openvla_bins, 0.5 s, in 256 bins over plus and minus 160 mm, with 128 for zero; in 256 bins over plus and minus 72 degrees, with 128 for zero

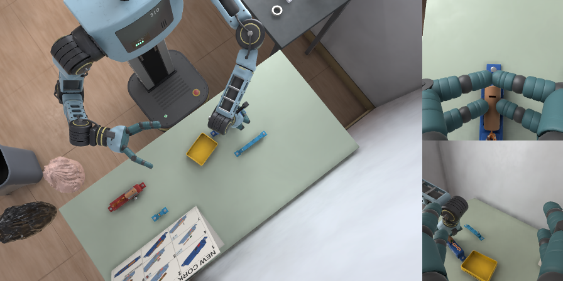R -185 13 897, 98 17 6, -16 97 -17, 112, tips 19 -66 131, 19 66 131, -19 66 131, -19 -66 131. L 121 -115 1198, 41 -25 88, 62 79 -6, 0, tips 19 6 109, 19 -7 108, -19 -12 110, -19 12 110. Base. Camera 1221, 0 -14 -99

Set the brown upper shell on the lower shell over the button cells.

128 128 128 128 128 128 255 128 128 128 128 128 128 128 128 128 128 128 128 127 128 127 132 134 127 1 128 128 128 128 128 128 128 128 128 128 128 128 128 128 128
